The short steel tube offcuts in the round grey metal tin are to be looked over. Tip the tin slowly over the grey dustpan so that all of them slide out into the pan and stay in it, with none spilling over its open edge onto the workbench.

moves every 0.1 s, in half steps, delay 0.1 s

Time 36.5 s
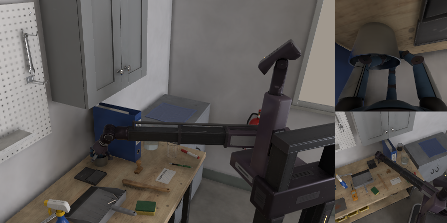C525 R401755618456586527414469459024t500487644i519515649m482514649e453702601

Rt500490503i511504499m489505499
Rt500495503i511504498m488504499
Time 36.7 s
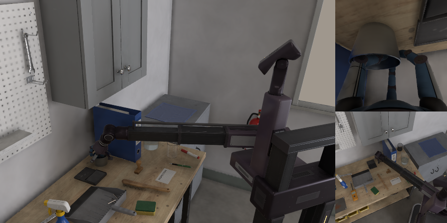C525 R401755618456586527414469459041t500476646i526517649m475517648e453702601

hold
Ri505501499
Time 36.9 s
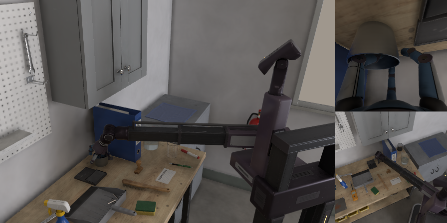C525 R401755618456586527414469459045t500478647i530519648m470518648e453702601

Rt500501500m497501499
hold
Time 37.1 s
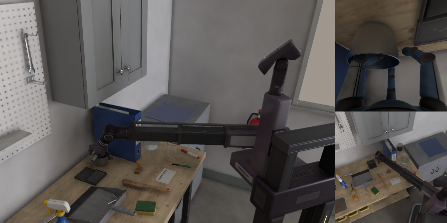C525 R401755618456586527414469459047t500478647i532519647m469519647e453702601

Ri501500499m499500499
hold
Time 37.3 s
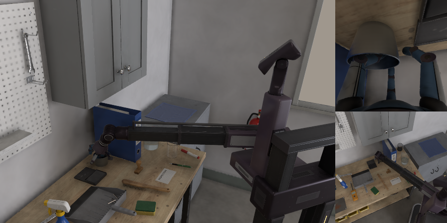C525 R401755618456586527414469459048t500479647i532519647m468519647e453702601

hold
hold
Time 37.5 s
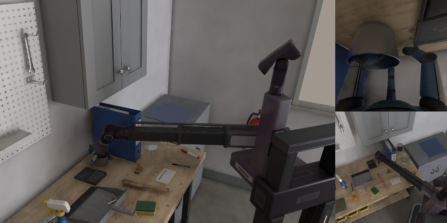C525 R401755618456586527414469459048t500479647i533519646m468519647e453702601

hold
hold
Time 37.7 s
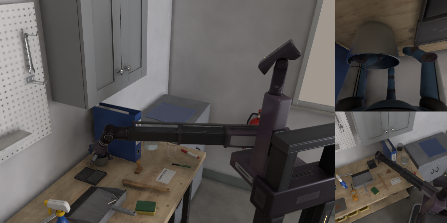C525 R401755618456586527414469459048t500479647i533519646m468519647e453702601

R501500499
hold
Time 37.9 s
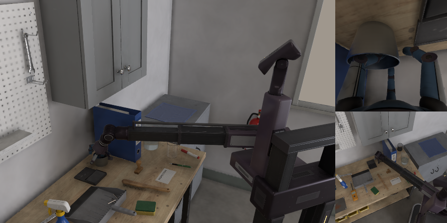C525 R401755618456586527414469459048t500479647i533519646m468519647e453702601

hold
R500494500
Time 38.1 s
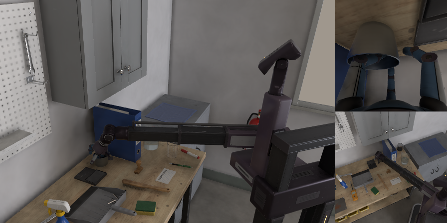C525 R401755617456586527414469459048t500479647i533519646m468519647e453702601

R500482500e500482500
R500464500e500466500
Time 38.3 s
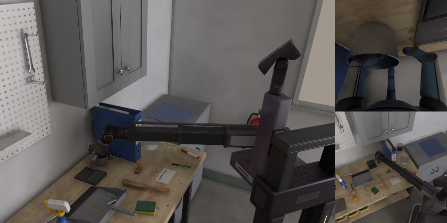C525 R401754617456586527414469459048t500479647i533519646m468519647e453701601

R500446500e501452499
R500432500e506442497
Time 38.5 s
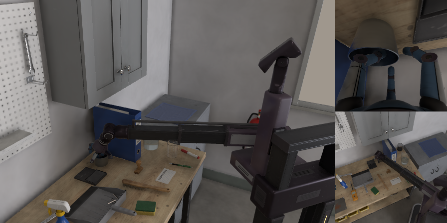C525 R401749617456586527414469459048t500479647i533519646m468519647e453698601

R500428500e506440497
R500428500e506440497
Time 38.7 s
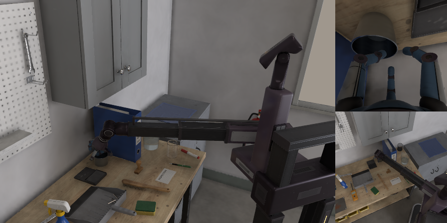C525 R401745617455585528415469459048t500479647i533519646m468519647e454693601

R500430500e504440498
R500436500e500440500
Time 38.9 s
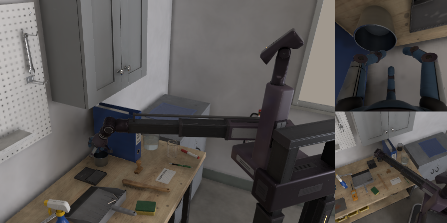C525 R401739617455585528415468459048t500479647i533519646m468519647e454688601

R500448500e494444503
Re494464503
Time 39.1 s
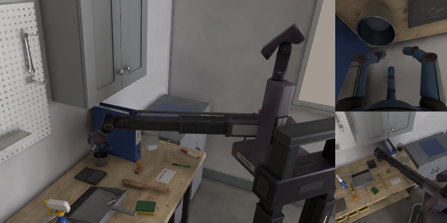C525 R401734617456585527414469459048t500479647i533519646m468519647e454683601

hold
hold
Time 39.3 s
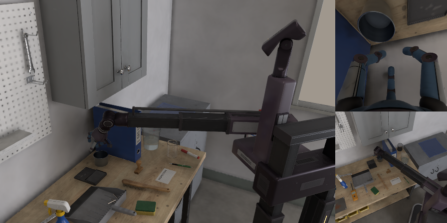C525 R401733617456586527414469459048t500479647i533519646m468519647e453681601

R500500500
hold
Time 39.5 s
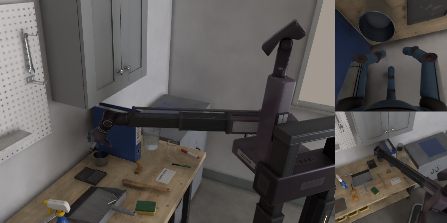C525 R401734617456586527414469459048t500479647i533519646m468519647e453681601

hold
hold
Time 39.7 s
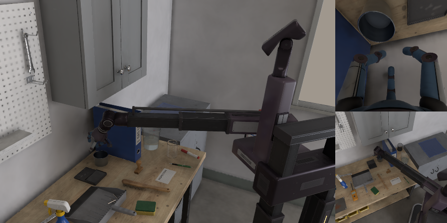C525 R401733617456586527414469459048t500479647i533519646m468519647e453681601

hold
hold
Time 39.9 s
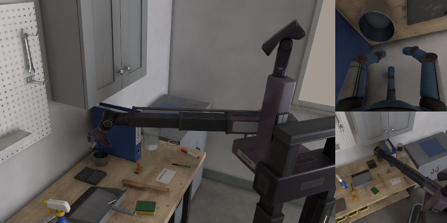C525 R401733617456586527414469459048t500479647i533519646m468519647e453681601

hold
hold
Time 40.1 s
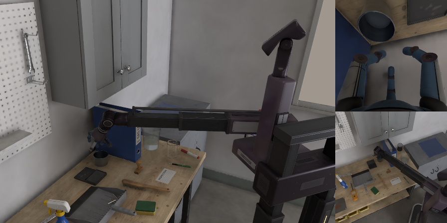C525 R401733617456586527414469459048t500479647i533519646m468519647e453681601

hold
hold
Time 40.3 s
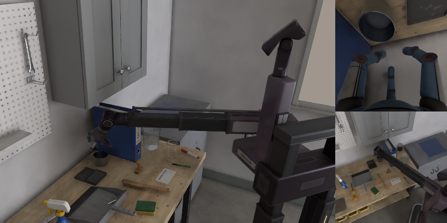C525 R401733617456586527414469459048t500479647i533519646m468519647e453681601

hold
hold
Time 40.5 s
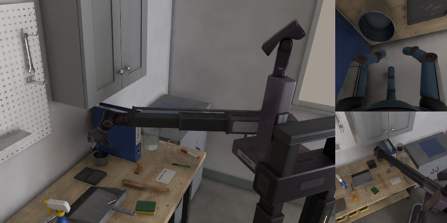C525 R401733617456586527414469459048t500479647i533519646m468519647e453681601

hold
hold
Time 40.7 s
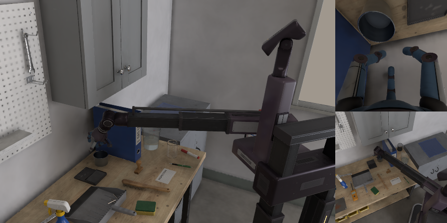C525 R401733617456586527414469459048t500479647i533519646m468519647e453681601

hold
hold
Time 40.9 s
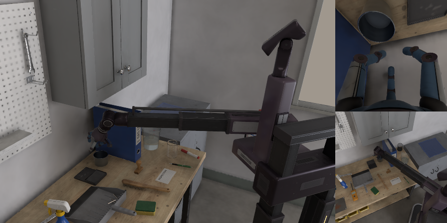C525 R401733617456586527414469459048t500479647i533519646m468519647e453681601

done
